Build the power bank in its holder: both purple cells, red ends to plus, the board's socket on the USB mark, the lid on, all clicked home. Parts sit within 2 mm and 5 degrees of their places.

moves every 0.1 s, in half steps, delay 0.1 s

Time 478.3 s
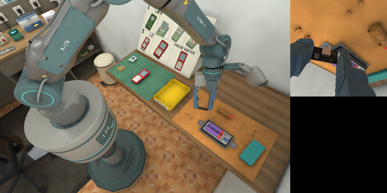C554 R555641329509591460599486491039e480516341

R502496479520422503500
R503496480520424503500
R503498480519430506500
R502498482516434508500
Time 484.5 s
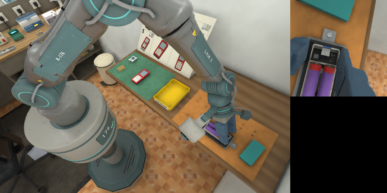C554 R565648297526587459427490432046e484520326

R531504522510492483500
R528510522
R528512519
R532510517
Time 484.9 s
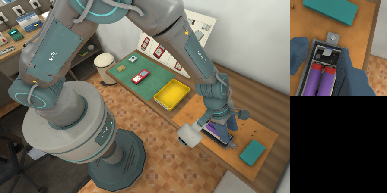C554 R565648298533587463429497430046e484520325

R535508517
R536508516
hold
R537506517
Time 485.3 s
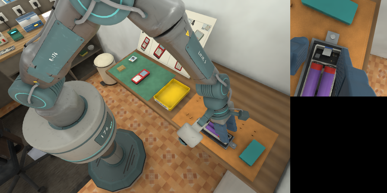C554 R565648297532587463429496430046e485520325

hold
hold
R531504515
R524502512
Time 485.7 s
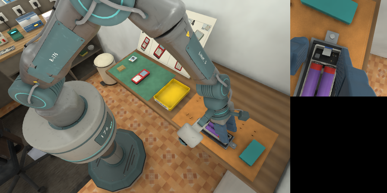C554 R565649297531587463429495430046e485520325

R517502507
R511502505
R507500503
R504500502
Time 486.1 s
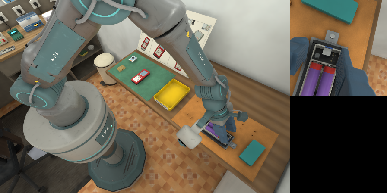C554 R565649297534587464430498429046e484519324

R502498499
R499496498
R496496498
R493496497
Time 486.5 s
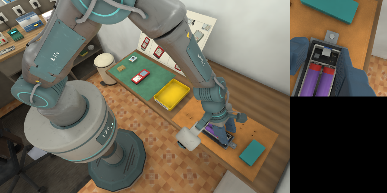C554 R565650297535587465430500429046e483519323

R493496497
R493494497
hold
hold
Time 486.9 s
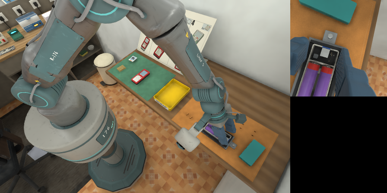C554 R564649296536587465430500429046e482518323

hold
R507494503
R515492507
R524492510
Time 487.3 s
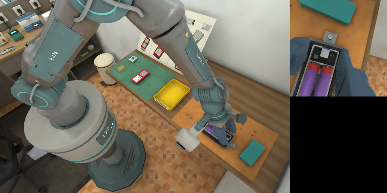C554 R565648296536587465430500429046e483518323

R528494512
R525498511
R517500510
R508504504
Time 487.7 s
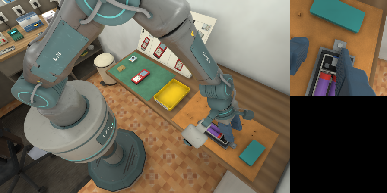C554 R571648299536587465430500429046e485521325

R501504502
R497508500
R497508500
R497510500
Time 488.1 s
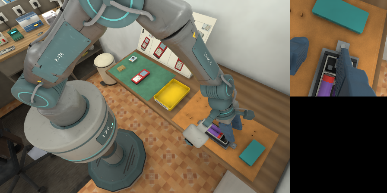C554 R571650299536587465430500429046e486522325

R497508500
R497508500
hold
hold
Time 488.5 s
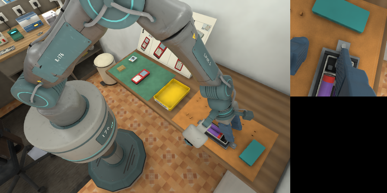C554 R571650299536586465430500429046e486522325

hold
hold
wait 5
R498488497500500500516
R499470496501504502500
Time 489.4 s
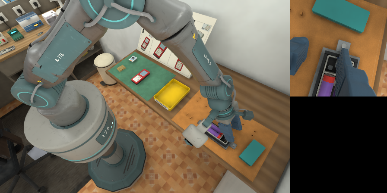C554 R571650299536587465430500429046e486522325

R507458493505528506500
R511464492511556512500
R517482493518574514500
R518494494521580515500
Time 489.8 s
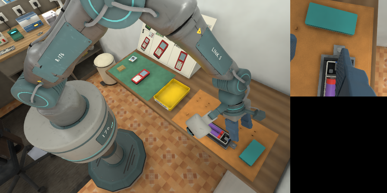C554 R574644297518591462411499455062e488525325

R519498492524582512500
R517498490526582508500
R518498487525582504500
R518498487526582501500
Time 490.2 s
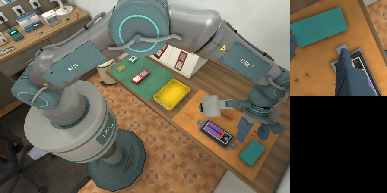C554 R578644296493597476401495511062e497540319

R519498489526582496500
R519500489527580493500
R517500490525578490500
R516504488519570489500
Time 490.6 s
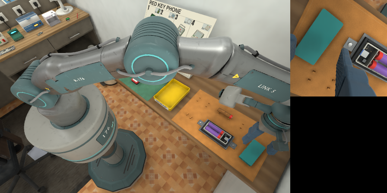C554 R582644293489599500422492562062e500550311

R515514489513546491500
R510522493506520495500
R505522496
R503510500
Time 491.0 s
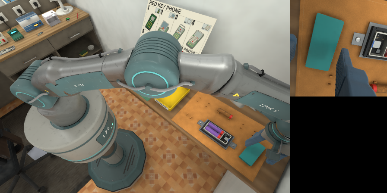C554 R585648292493599508437490577062e500554307

hold
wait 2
R497498500
R497500500
R493512497
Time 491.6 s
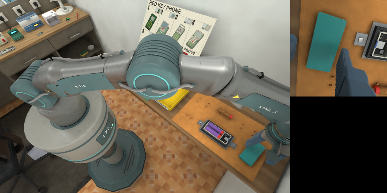C554 R585649292494600507436490577062e500555307

R492526496
R490532497
R494528499
R498514501
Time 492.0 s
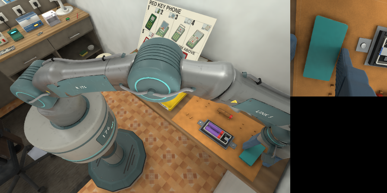C554 R584655291494600507436490577062e501557306

hold
hold
R496498501
hold
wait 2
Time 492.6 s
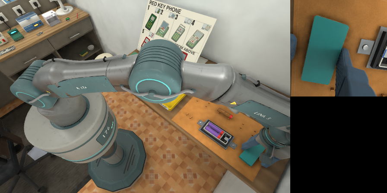C554 R584656291494600507436490577062e501557306

hold
R497496502
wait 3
R497498500499502498468
hold
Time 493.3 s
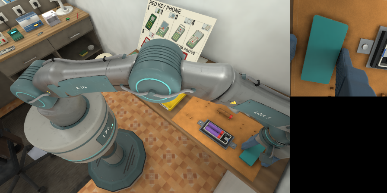C554 R584656291494600507437491577060e501557307

R496496501500500500500
hold
hold
hold
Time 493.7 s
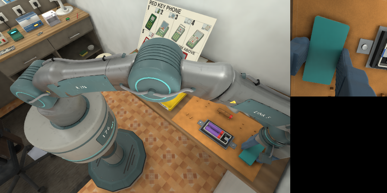C554 R584655291494600507437491577044e501557307

R497480500
R497462502500504500500
R489444508500520500500
R476442518500540500500
R463456527500562500500
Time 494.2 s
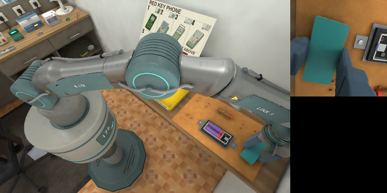C554 R583648292495600508444491582044e498548307

R456480534500580500500
R451498538500588500500
R451500538500590500500
R450498536500590500500
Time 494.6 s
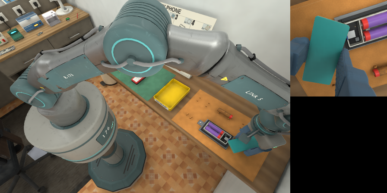C554 R574645299500600509496491599044e492533311

R453496537500590500500
R454496536500586500500
R457498533500578500500
R466506525500552500500
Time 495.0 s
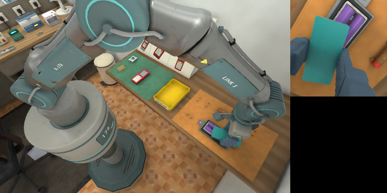C554 R565645307505600508555490583044e486523315

R477510516500526500500
R489510508500510500500
R492504503
hold
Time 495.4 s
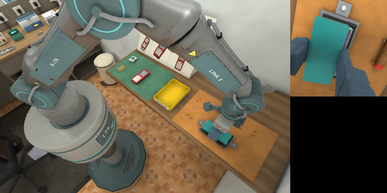C554 R562647310507599507569490571044e485522316

hold
hold
hold
hold
R504498502500502500500
